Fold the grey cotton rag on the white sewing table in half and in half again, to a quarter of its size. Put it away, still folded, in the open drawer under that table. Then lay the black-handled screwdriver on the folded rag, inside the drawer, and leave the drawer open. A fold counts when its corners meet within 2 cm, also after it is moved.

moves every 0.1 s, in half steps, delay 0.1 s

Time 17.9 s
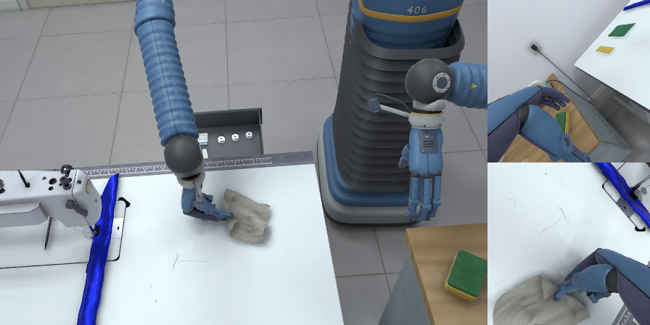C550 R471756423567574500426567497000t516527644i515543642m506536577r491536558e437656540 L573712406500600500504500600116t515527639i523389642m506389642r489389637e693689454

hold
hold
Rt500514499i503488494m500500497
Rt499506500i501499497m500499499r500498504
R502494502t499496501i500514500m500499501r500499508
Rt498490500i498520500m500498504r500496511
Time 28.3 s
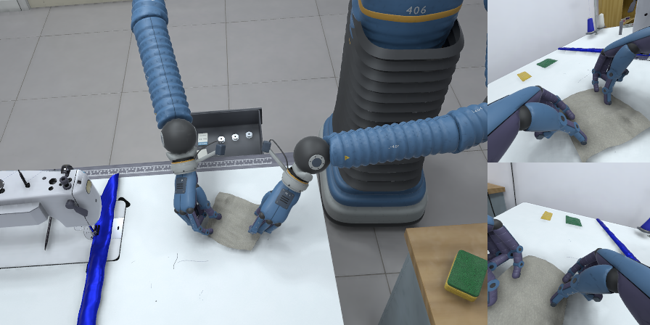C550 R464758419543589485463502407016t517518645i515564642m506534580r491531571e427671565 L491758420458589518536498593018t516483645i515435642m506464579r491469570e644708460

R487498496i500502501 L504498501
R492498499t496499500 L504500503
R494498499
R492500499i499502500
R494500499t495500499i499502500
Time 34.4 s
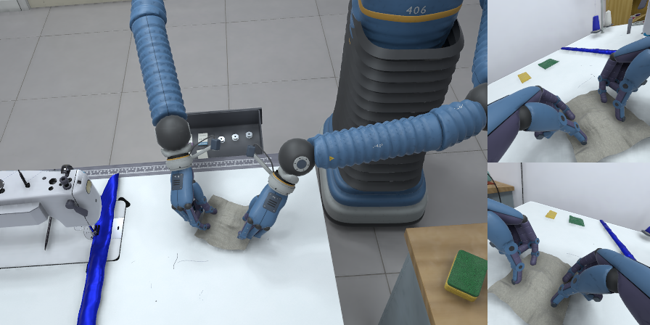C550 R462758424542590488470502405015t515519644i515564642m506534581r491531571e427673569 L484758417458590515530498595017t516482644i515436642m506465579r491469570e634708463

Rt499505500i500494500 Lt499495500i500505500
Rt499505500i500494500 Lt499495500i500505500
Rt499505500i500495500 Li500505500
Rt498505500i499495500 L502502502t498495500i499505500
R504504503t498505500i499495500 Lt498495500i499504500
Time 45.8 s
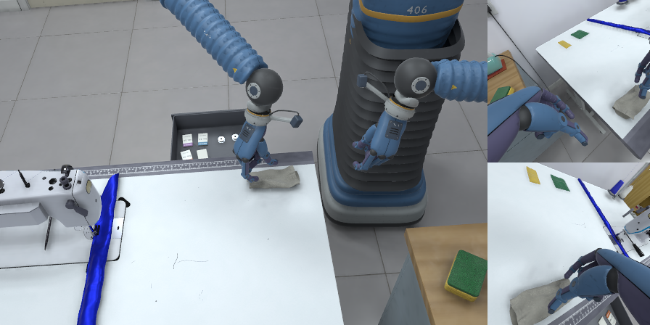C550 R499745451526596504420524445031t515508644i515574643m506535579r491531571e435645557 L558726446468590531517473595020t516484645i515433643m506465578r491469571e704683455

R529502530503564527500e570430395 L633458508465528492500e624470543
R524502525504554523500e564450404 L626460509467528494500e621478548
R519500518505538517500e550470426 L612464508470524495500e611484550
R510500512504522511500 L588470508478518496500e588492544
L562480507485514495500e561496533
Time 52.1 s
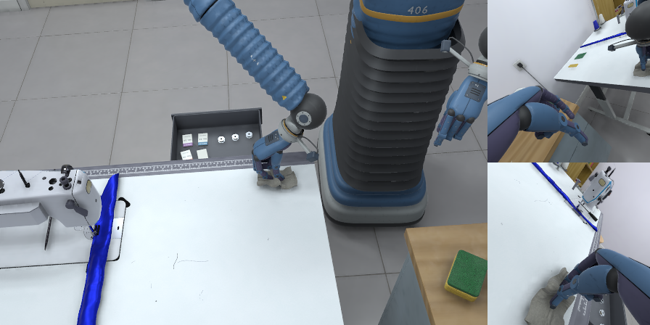C550 R503757454503600498400503495009t516515644i515544643m506536579r491531571e452633527 L601714446481598501546508589020t516484645i515433643m506465578r491469571e746674472

Rt500516501i502489494m501500496r500500496
Rt500516501
Rm500500496r500501496
Rm500500496
Rt499514500r500501496
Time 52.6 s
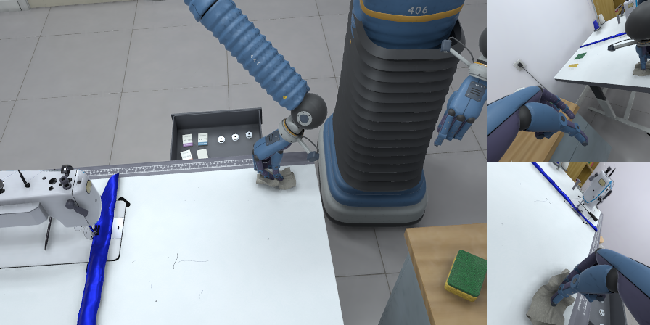C550 R503757454503600498400503495004t516519645i516539640m506537577r491532565e452633527 L601714446481598501546508589020t516484645i515433643m506465578r491469571e746674472

Rm500500496r500501497
Ri502492496r500501497
Rt500514500m500500496r500501497
R502496502500500500500i501491496m500500496r500501497
R504488503500500498500r500501497
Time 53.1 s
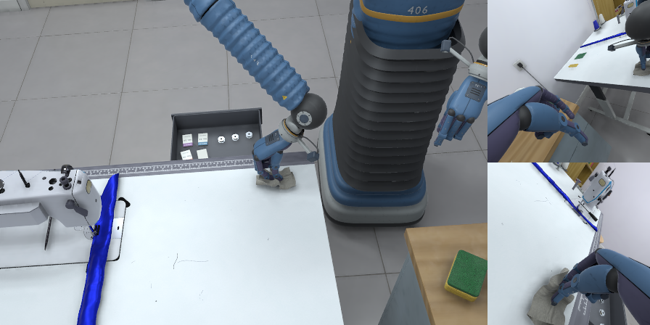C550 R503757454503600498400503495003t516520645i517539640m506538573r491534560e452633527 L601714446481598501546508589020t516484645i515433643m506465578r491469571e746674472

R506478503501500492500t500514500i501490495m501500496r500502498
R513464504501500484500i502489495
R524450504500500476500
R544454504501500470500
R566466504502500468500t500514500m500500497
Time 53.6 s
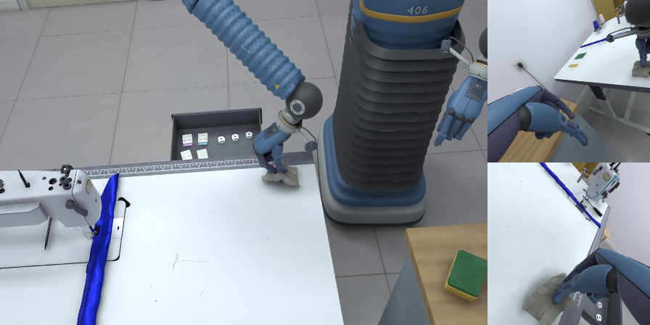C550 R507750454518598498402518495002t516522645i516540641m507538571r491536557e448634534 L601714446481598501545508589020t516484645i515433643m506465578r491469571e746674472

R581482502503500470500
R589494504501502470500
R591500504501502470500i502488494e505520474
R590500506501500470500e505522472
R580510506501500472500e503526472
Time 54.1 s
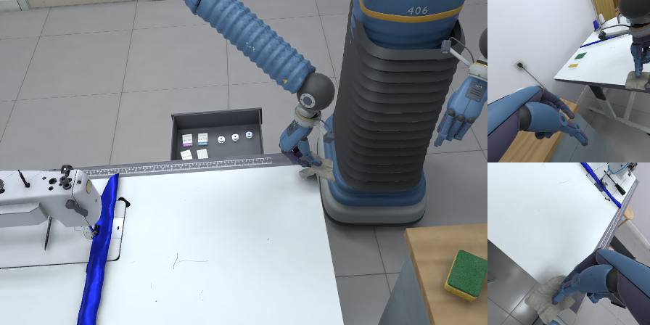C550 R531747455544590500410544497002t516522645i516540641m506539570r491536557e447636533 L601714446481598501546508589020t516484645i515433643m506465578r491469571e746674472

R568520504501502474500
R548530505500500478500
R528530503501500484500
R514520502
R506504503499500496500
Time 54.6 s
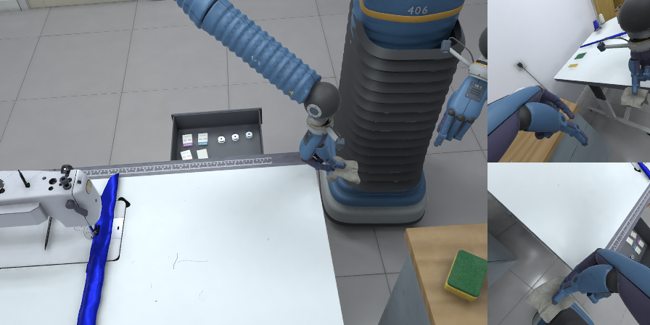C550 R545753456560580500420560498002t516522645i516540641m506539570r491536557e448642528 L601714446481598501546508589020t516484645i515433643m506465578r491469571e746674472

hold
R502496502500500500500
R502498500
hold
hold
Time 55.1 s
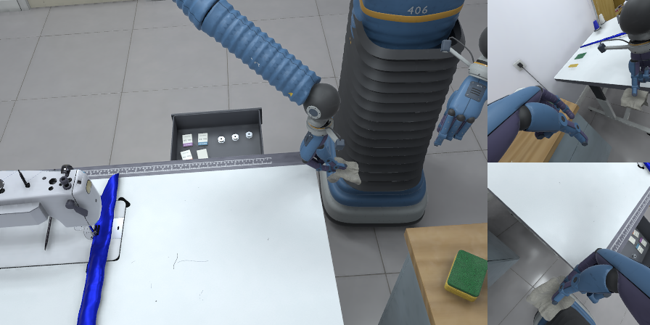C550 R545753456561579500421561498002t516522645i516540641m506539570r491536557e447643528 L601714446481598501545508589020t516484645i515433643m506465578r491469571e746674472

R487504502
R471512503
R455514502m500499497
R447508501500500498500
R443502498
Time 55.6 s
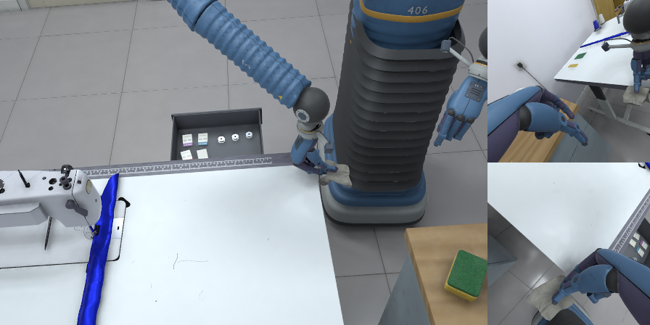C550 R538756456561579500421561498002t516522645i516540641m506538570r491536557e444646531 L601714446481598501546508589020t516484645i515433643m506465578r491469571e746674472

R443498498498500498500e470528543
R445496500e472532542
R443498500500502498500
R443498500
R445498500500500498500
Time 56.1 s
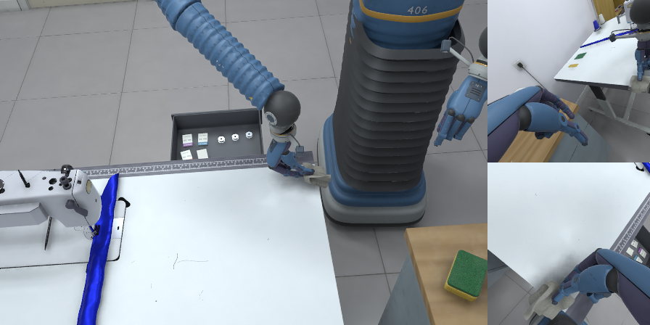C550 R522757455563578500423563498002t516522645i516540641m506538570r491536557e437653544 L601714446481598501545508589020t516484645i515433643m506465578r491469571e746674472

R451496501
R461496501
R480498500498500500500
hold
hold
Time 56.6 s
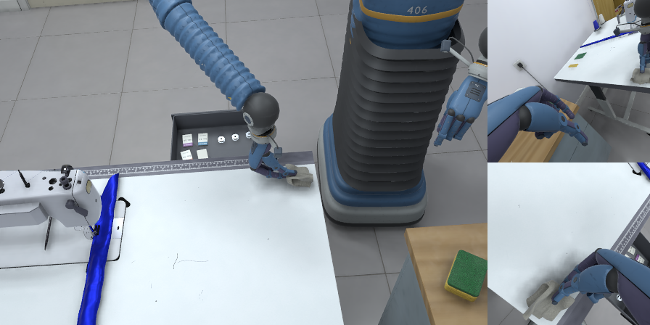C550 R512757455564577500423564498002t516522645i516540641m506538570r491536557e433658552 L601714446481598501546508589020t516484645i515433643m506465578r491469571e746674473

hold
hold
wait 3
R496480509501500494500
R488466520502498490500
R476454534503498484500
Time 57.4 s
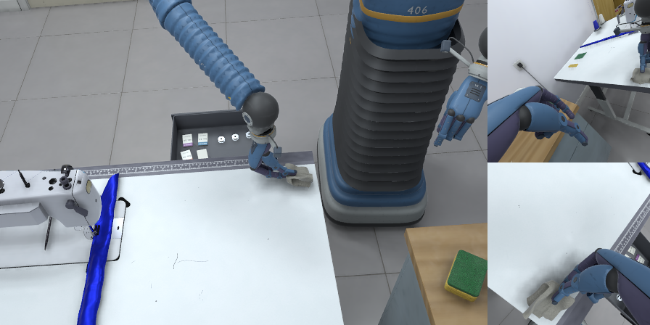C550 R512756455565576500424565498002t516522645i516540641m506538570r491536557e432659554 L601714446481598501546508589020t516484645i515433643m506465578r491469571e746674472

R467450547504498480500
R456460563503498482500
R450472576502498488500
R446486584501498492500
R444496587e503632610
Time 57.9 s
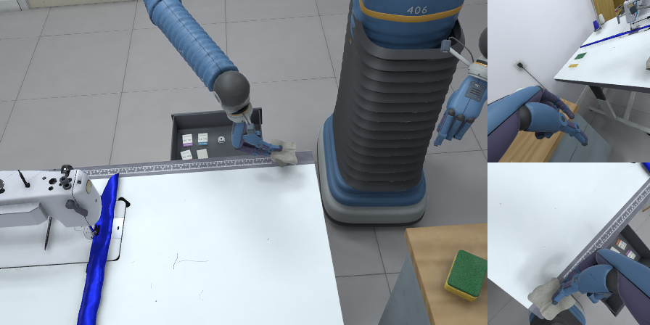C550 R502745469575566502434575498002t516522645i516540641m506538570r491536557e425680580 L601714446481598501545508589020t516484645i515433643m506465578r491469571e746674473

R441502591501500496500e514618612
R441506591501500496500e525610608
R449528582503500496500e528594592
R458546564501498496500
R472570542
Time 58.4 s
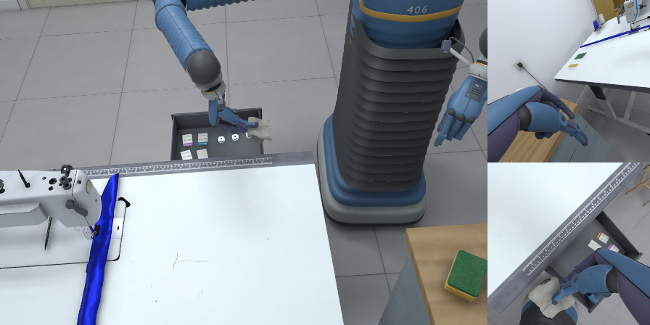C550 R487747491578562502438578498002t516522645i516540641m506538570r491536557e430713610 L601713446481598501545508589020t516484645i515433643m506465578r491469571e747674473

R488580520
R497584508
R495582503e507516505
R484566501501500506500e504512501
R471548501499502514500
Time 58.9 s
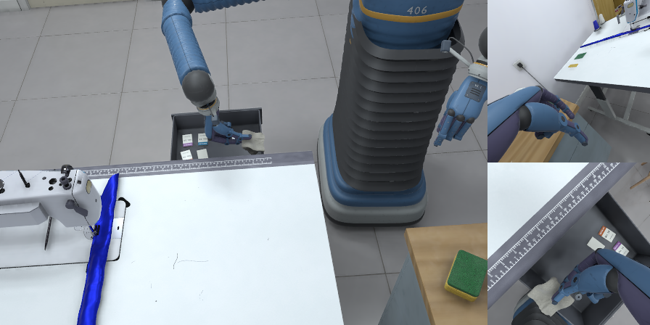C550 R483769497579561503439579498002t516522645i516540641m506538570r491536557e434722619 L601714446481598501546508589020t516484645i515433643m506465578r491469571e746674472

R464534500499502518500
R459526501499500518500
R459520501499500516500
R464514500499500516500
R467508500499500514500
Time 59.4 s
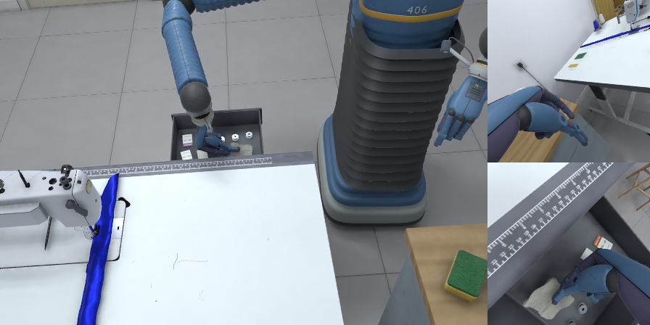C550 R472780497570571502429570498002t516522645i516540641m506538570r491536557e434722619 L601714446481598501545508589020t516484645i515433643m506465578r491469571e747674473

R469504501499500514500
R471502501499500514500
R476502500500500512500
R486500501
Re496490497
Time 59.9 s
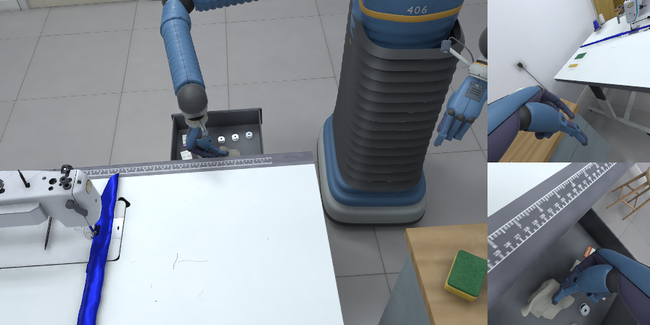C550 R463783497561579503421561498002t516522645i516540641m506538570r491536557e433721619 L601714446481598501546508589020t516484645i515433643m506465578r491469571e747674473

hold
hold
L486502510t498499500i500503500m500501503
L466506520502500502500t498496500i500505499
L441512532504500501500
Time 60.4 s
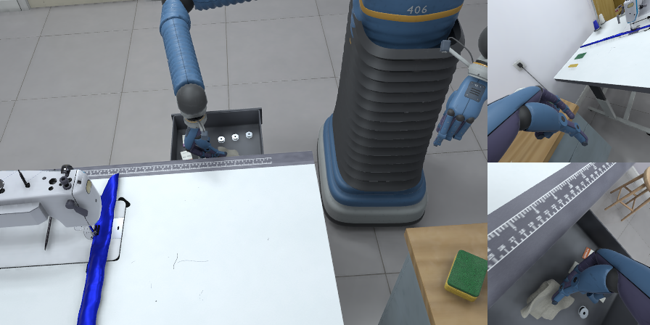C550 R463783497560580502420561498002t516522645i516540641m506538570r491536557e433720619 L600714447481598501546508589020t516484645i515434643m506465578r491469571e745674472

L419516542504502501500t498496500e416504457
L401520553504502501500t499498500i501504499m500500502r500500499e395504451
L392522558506500501500t499497500i501505499m500500499r500499497e383508451
L390524559506500503500t498498500i500500501m500501502r500500499e378514456
L390524559506500503500t499497500i500501500e371518463
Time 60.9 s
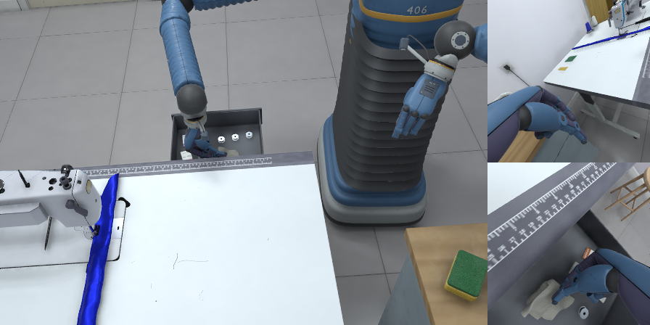C550 R463783497561580503420561498002t516522645i516540641m506538570r491536557e433720619 L577720458480598505546504589014t516481645i515440641m506465578r491468570e723675461

L390524559506502503500t499496500i500502499m501501499r500500498e371520469
L390524557506502501500t499499500i500499500m501500502r500500501e366520476
L390524559506500501500e367518482
L388522559506500503500m500500502e368520490
L388522559504500503500e369522497
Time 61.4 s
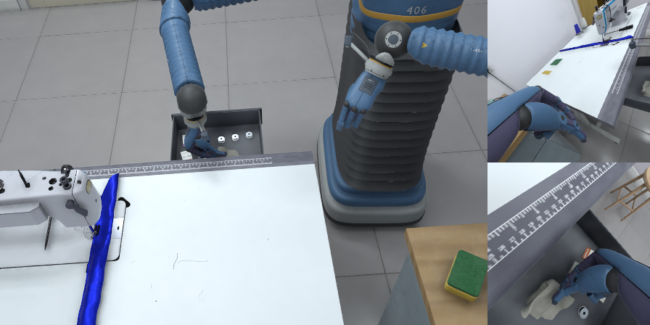C550 R463783497561580503420561498002t516522645i516540641m506538570r491536557e433720619 L547727474479597511547500588013t517480645i515439642m507465578r491469570e689679453

L390522559504500503500e371524503
L390526559506500503500e374526510
L390524557506502503500e375526518
L392532558506502503500e380532523
L397540555506500503500e385538528
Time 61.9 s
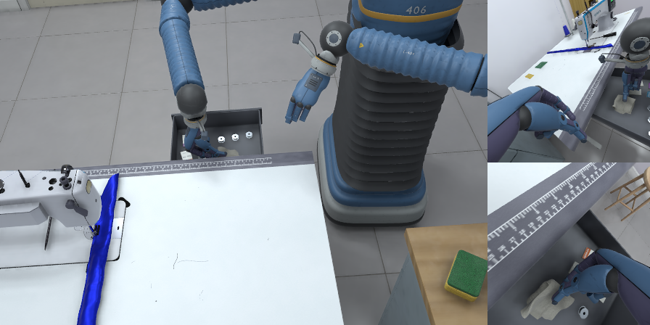C550 R463783497561580503420561498002t516522645i516540641m506538570r491536557e433720619 L516734490478596516547496588013t517480645i515438642m506465578r491469570e655684455

L411550543504500503500e401542529
L429558532504500503500e420542528
L445566523e440574528
L456572519e452606530
L465578512e465628534
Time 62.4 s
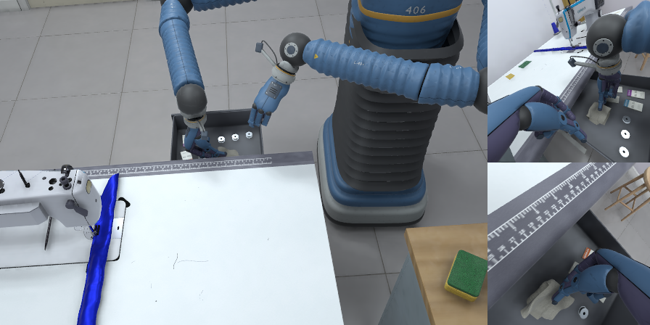C550 R463783497561580502420561498002t516522645i516540641m506538570r491536557e433720619 L494749500477595520548493588013t517480645i515438642m506465578r491469570e633696462

L473580505e473630540
L477580506e478616541
L481578507e482604542
L485562503e487588540
L489542502e488556530
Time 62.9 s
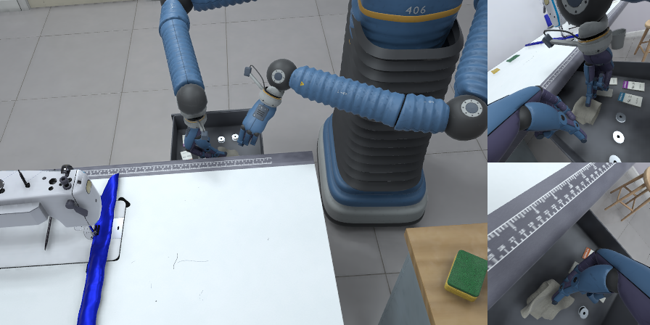C550 R463783497561580502420561498002t516522645i516540641m506538570r491536557e433720619 L485771502477595521548493588013t517480645i515438642m506465578r491469570e627727471

L496518501e491524515
Le491508506
L502496500
hold
L502498500
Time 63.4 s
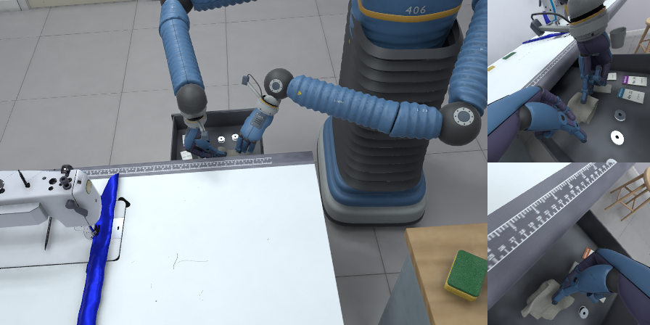C550 R463783497561580502420561498002t516522645i516540641m506538570r491536557e433720619 L484777502477595520548493588013t517480645i515438642m506465578r491469570e626734475

L498506498503500496500
L494512497505500495500
L494516497507500495500
L496516497507500497500
L496516497
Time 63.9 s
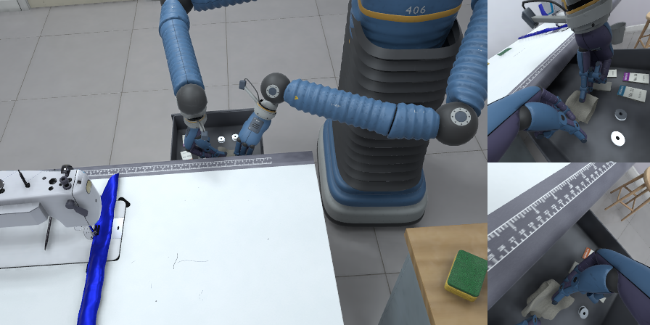C550 R463783497561580502420561498002t516522645i516540641m506538570r491536557e433720619 L483781501480595524547488587013t517480645i515438642m506465578r491469570e625735476

L498514502
L500508502
hold
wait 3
L502498502
L502500502
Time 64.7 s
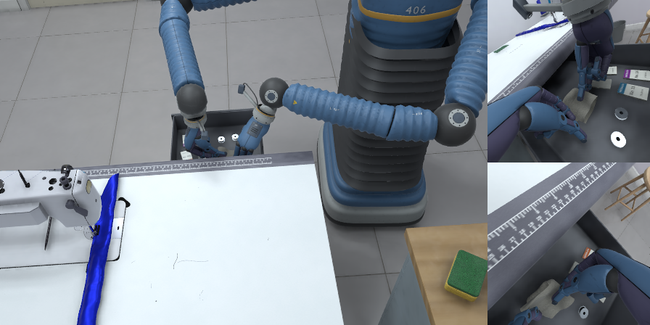C550 R463783497561580502420561498002t516522645i516540641m506538570r491536557e433720619 L482784501480595525547487587013t517480645i515438642m506465578r491469570e625737477

L502500502
L501500506
L500500510
L499498514i499499500
L501498516
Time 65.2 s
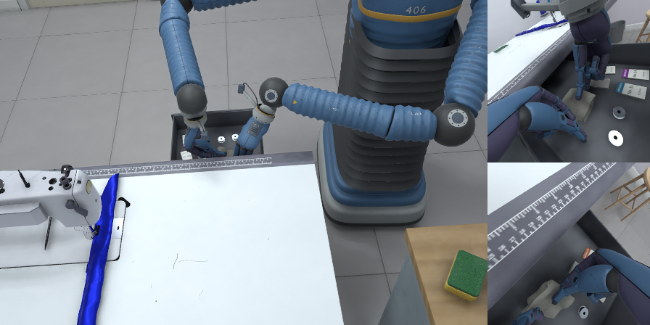C550 R463783497561580502420561498002t516522645i516540641m506538570r491536557e433720619 L482784502480595525547487587013t517480645i515439642m506465578r491469570e624738477

L501496516
L501496514i500499501
L501498514i500499501
L502498513
hold
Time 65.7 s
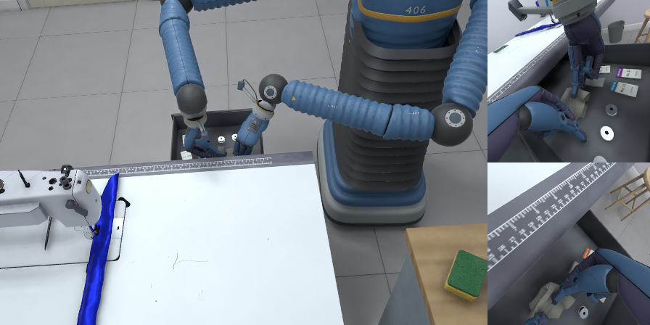C550 R463783497561580503420561498002t516522645i516540641m506538570r491536557e433720619 L482784506480595525547487587014t517480645i515438642m506465578r491469570e624739478

L501498506
L501498504
hold
L502494502
L507484505
L513472508
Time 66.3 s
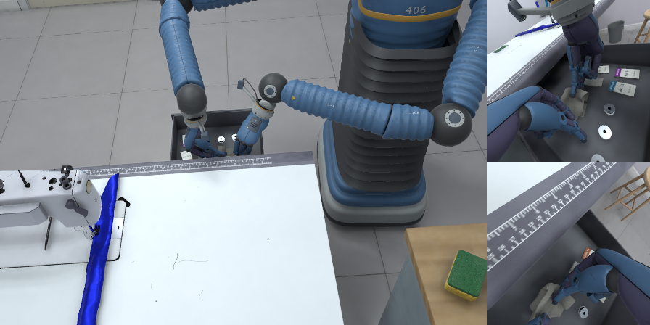C550 R463783497561580503420561498002t516522645i516540641m506538570r491536557e433720619 L482784506480595525547487587014t517480645i515437643m506465578r491469570e623739478

L512464510i500501500
L508466510
L504478509
hold
hold
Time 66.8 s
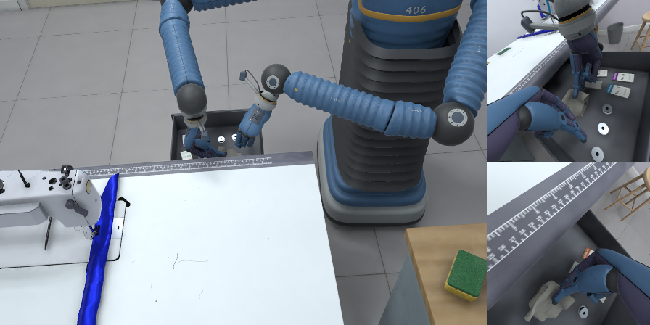C550 R463783497561580502420561498002t516522645i516540641m506538570r491536557e433720619 L484777509480595525547487587014t517480645i515438643m506465578r491469570e624737477

hold
L492496497502504498500t498498499i500504499m500501502
L481500494505506497500t498496499
L474504495505510497500t498495500e472490511
L472506495505512497500t498497500i500504499
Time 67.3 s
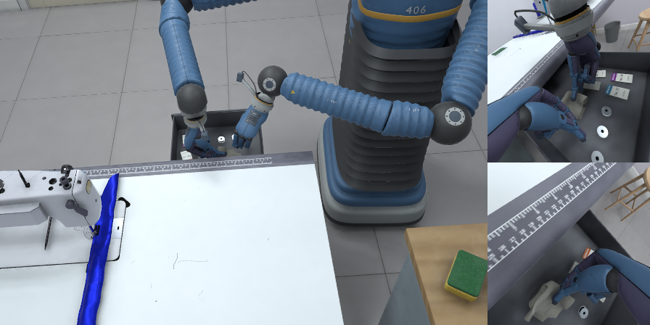C550 R463783497561580502420561498002t516522645i516540641m506538570r491536557e433720619 L481778508482595528550484585010t517477644i515441642m506465578r491469570e622737478

L480508496t498497500i500505499m500501499r500499497
L488514498502502498500t498500500i500499500m500501502r500500501
L496516499t499496500i500502500m500501500r500500499
L498514502t499499500i500499501m500501503r500501502
Lt499497500i500503499m501501502r500500501
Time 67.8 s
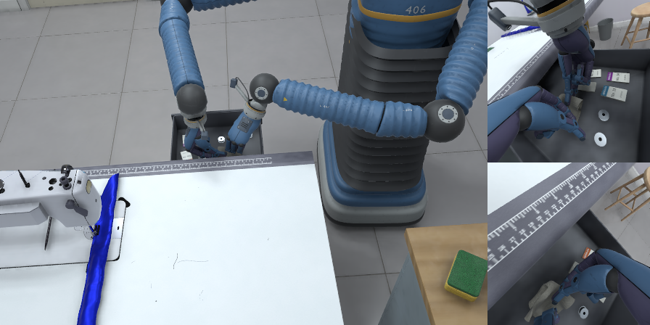C550 R463783497561580503420561498002t516522645i516540641m506538570r491536557e433720619 L477782507486594531553481583007t516475645i515443642m506465578r491468570e618736480

Lt499500499i500499500r500500501
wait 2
Lt498500500
L502498502
L502500502
L502500502
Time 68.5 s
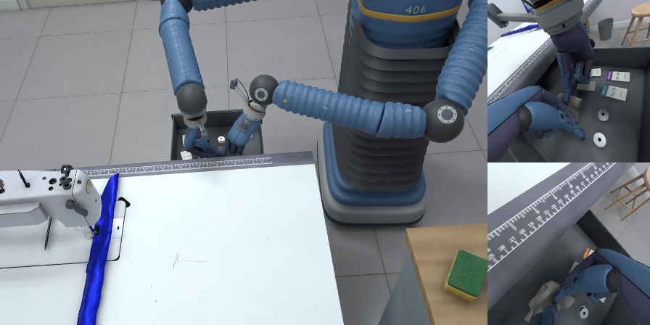C550 R463783497561580502420561498002t516522645i516540641m506538570r491536557e433720619 L477783507486594530553481583007t517476644i515442642m507465579r491469571e618737480

Lm500500502
L504498501
L506500501
L510500500
L513500498
